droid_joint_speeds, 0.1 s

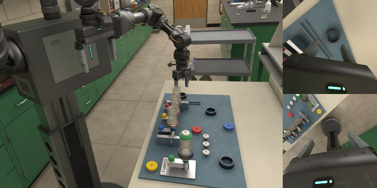R joints 135 9 -86 124 -69 42 -145, 315 -32 496, 0 0 -100, 0 -100 0, 110. L joints 88 99 -125 101 -54 -6 72, 217 645 88, -1 -1 -100, 30 96 -1, 73. Torso joints 845. Camera 873 -484 738, -58 67 -46, 78 62 -9

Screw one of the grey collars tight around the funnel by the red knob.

[0.00, -0.01, 0.00, -0.01, 0.00, 0.00, 0.00, 0.00, -0.11, -0.10, -0.22, -0.16, 0.38, 0.07, 0.04, 0.34, 0.000]
